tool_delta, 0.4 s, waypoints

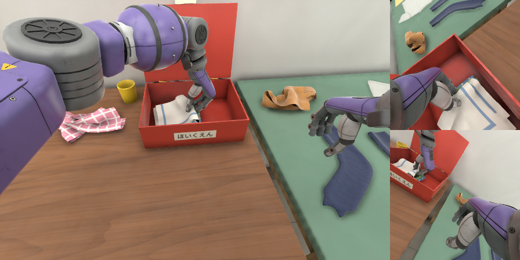R 274 298 259, 0 100 0, -4 0 100, 40, tips 15 19 125, 21 74 125, 4 74 125, -13 75 121. L -10 373 454, -47 88 -4, -88 -47 -9, 0, tips 16 -38 125, 20 -54 125, 4 -52 126, -12 -47 122. Base. Head 9 46. Camera 431, 0 72 70, 100 0 0

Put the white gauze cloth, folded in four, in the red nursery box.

R500500500500500500501t500500500i500499500m500500499r500500500 L500502499500500500507t500507499i501489500m500486500r499483501 B500500500
